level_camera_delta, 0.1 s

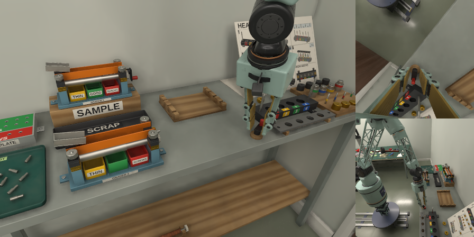R 258 420 607, 18 96 23, -81 1 58, 34. Base. Camera 472, 2 56 83, 100 -3 0

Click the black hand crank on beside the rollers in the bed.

R502510503500500500500 B500500500
